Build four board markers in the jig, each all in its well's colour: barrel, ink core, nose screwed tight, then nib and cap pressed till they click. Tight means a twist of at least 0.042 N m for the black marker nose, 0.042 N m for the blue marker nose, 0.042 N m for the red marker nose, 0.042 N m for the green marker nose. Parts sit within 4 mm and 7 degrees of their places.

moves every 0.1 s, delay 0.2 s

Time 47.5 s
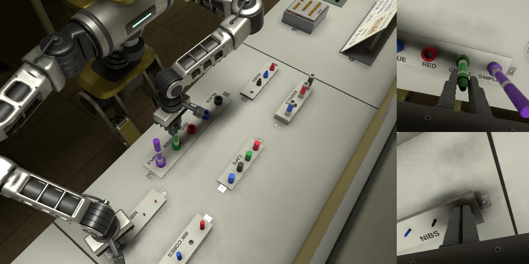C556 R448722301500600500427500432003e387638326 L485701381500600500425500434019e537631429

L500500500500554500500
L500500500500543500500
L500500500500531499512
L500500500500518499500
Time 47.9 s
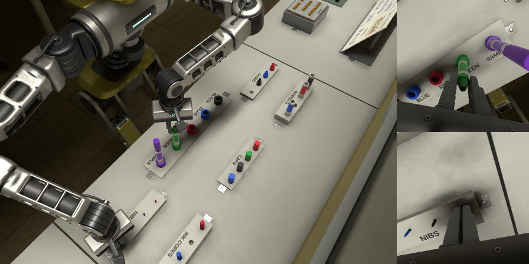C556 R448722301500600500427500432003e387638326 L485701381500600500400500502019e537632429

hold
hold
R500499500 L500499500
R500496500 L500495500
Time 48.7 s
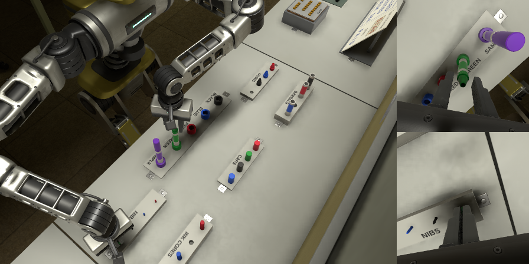C556 R448718301500600500427500432003e386637327 L485696381500600500402500518031e537629430

R509478516 L520488509500494501503
R516476526500498500500 L534494514500491501500e522493526
R521476534500497500500 L543497518500488500500
R523477539501497500500 L548500521500486500500
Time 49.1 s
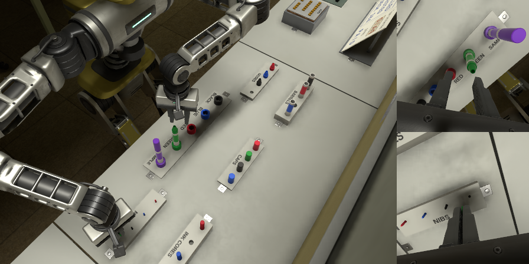C556 R452709308500600500428500431003e385636328 L493690385500600500400500510034e543625437

R524479540501498500500 L550502522500485500500
R525481540500498500500 L550503521501486500500
R524482541500497500500 L550503521501486500500
R524483542501497500500e527492491 L550503522500486499500
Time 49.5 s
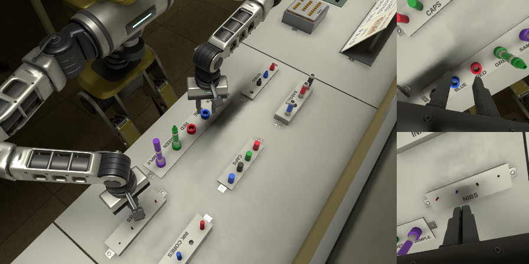C556 R462699325500600499430500428003e391635325 L515690395500600500401499488034e553625455

R524484542501497500500e531491490 L550503522500486499500
R523486543e537490492 L550503521500486500500
R522487544501498500500 L551504521501486500500e505502534
R522486544500497500500 L551503521501486500500
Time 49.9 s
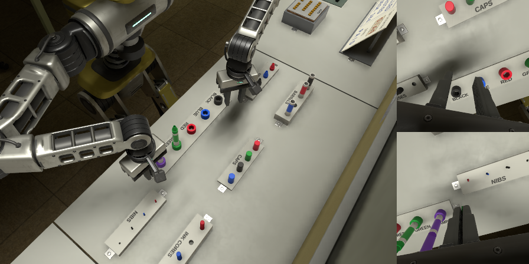C556 R472692344500600500433500425003e404631321 L537692405500600499406500467034e558627473

R521487545500497500500 L550502521500486499500
R518490546501497500500 L549505522500486499500
R516491545501497500500 L550504521500485500500
R512494541 L550504521500485500500
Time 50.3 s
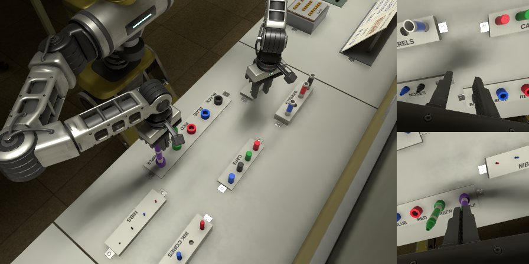C556 R481686364500600500437500423003e424627320 L559693414500600500415500447034e559628486

R508497535500498500500 L550504521500486499500
R505500525501498500500 L549504521500486499500
R502502515501498500500 L548504520500486500500
R500502507 L544504518500486500500e500502501
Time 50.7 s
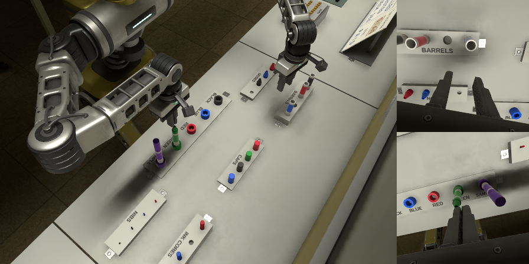C556 R485685379499600500439499421003e440624323 L580695424500600500429500430034e559630492

L537505516500487499500e500499499
L526505511500490499500e501501496
L516505507500493499500
L507503503
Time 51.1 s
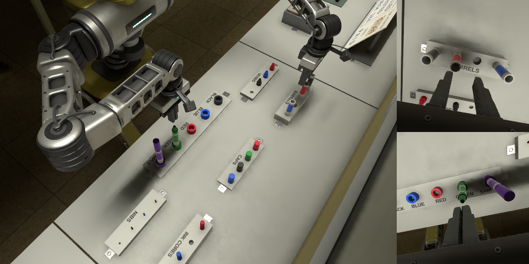C556 R484685381499600500440500420003e441625324 L597697432500600500443500418034e559631492

L502501500500499500500
hold
hold
R501506500 L500499500
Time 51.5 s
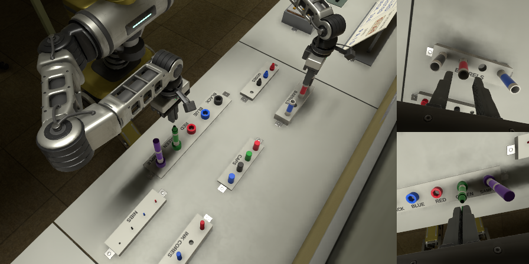C556 R484685381500600500440500420003e441625324 L598698432500600500446500416034e559632492

R501511500
R501511500
R501509500
R500507500
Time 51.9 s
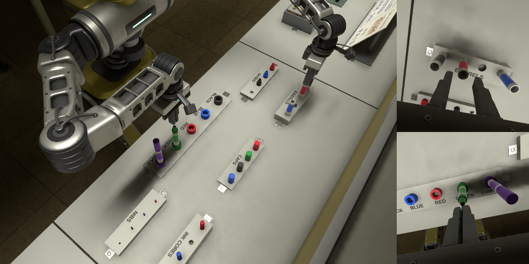C556 R485689381499600500440500420003e442627324 L598698432500600500446500416034e559632492

R500505500
R500504500
R500504500
hold
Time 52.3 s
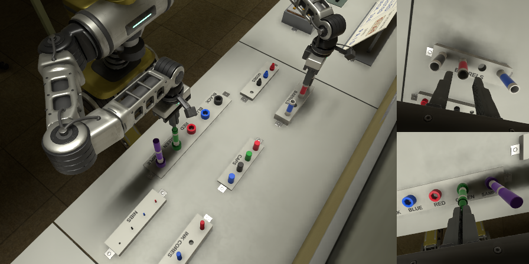C556 R485691381500600500440500420003e442628324 L598698432500600500446500416034e559631492

hold
hold
R500503500
R500507500
R500508500
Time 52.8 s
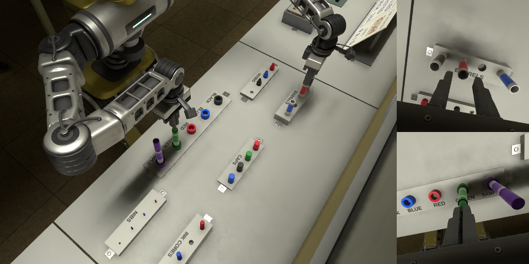C556 R485692381500600500440500420003e442629324 L598698432500600500446500416034e559631492

R500507500
R500508500
R500510500
hold
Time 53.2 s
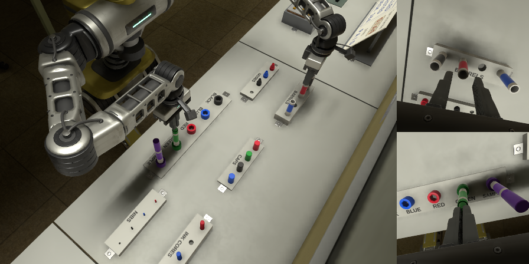C556 R485694381500600500440500420003e443630324 L598698432500600500446500416034e559631492

hold
R499505499
R499501499500500500513
R500500500
hold
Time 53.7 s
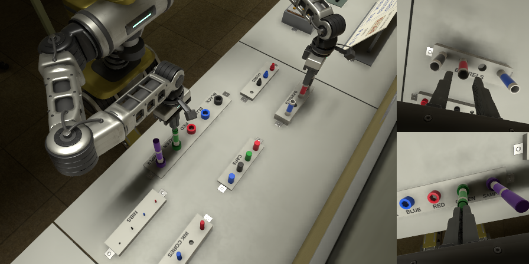C556 R485694381500600500440500420016e443630324 L598698432500600500446500416034e559632492

R500499500
hold
R500496500
R500493500
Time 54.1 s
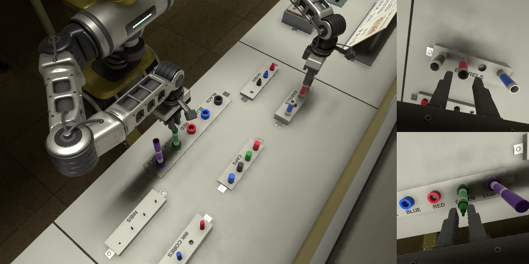C556 R485694381500600500440500420016e443630324 L598698432500600500446500416034e559631492

R500489500
R501486500
R507488498
R515494496500500500517e507495503
